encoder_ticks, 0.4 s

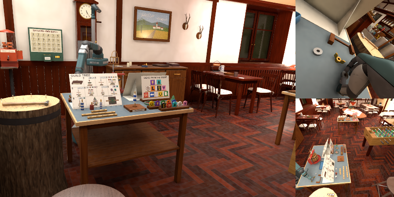R joints 90 74 77 -8 0, 70 -656 766, 0 -1 -100, -1 -100 1, 10, tips 17 29 106, 18 63 107, 6 44 73. Torso joints 724. Base. Camera 1008 -2580 1311, -11 96 -25, 99 13 5
3077,2889,2926,1953,2048,10,17,29,106,18,63,107,6,44,73,724,0,0,2048

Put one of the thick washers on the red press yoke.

3075,2834,2968,1968,2048,0,17,31,106,19,60,105,6,44,69,724,0,0,2048
